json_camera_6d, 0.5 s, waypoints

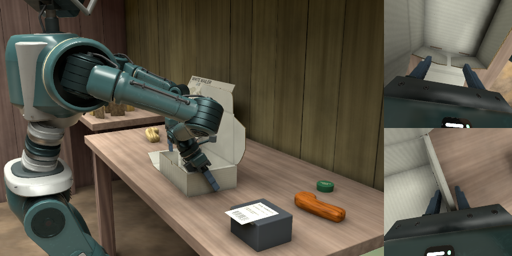R 71 190 1338, 55 83 12, 25 -2 -97, 33. L -40 72 1569, 3 97 24, -92 12 -38, 77. Base. Camera 543, -1 -97 -25
{"right": {"position": [0.071, 0.190, 1.338], "rotation": [0.800, -0.559, 0.217, 0.246, -0.023, -0.969], "gripper": 0.033}, "left": {"position": [-0.040, 0.072, 1.569], "rotation": [0.397, 0.211, -0.893, -0.917, 0.125, -0.379], "gripper": 0.077}, "base": [0.000, 0.000, 0.000]}

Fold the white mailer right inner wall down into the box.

{"right": {"position": [0.078, 0.215, 1.334], "rotation": [0.789, -0.577, 0.212, 0.230, -0.044, -0.972], "gripper": 0.041}, "left": {"position": [-0.043, 0.085, 1.574], "rotation": [0.397, 0.221, -0.891, -0.918, 0.114, -0.381], "gripper": 0.076}, "base": [0.000, 0.000, 0.000]}
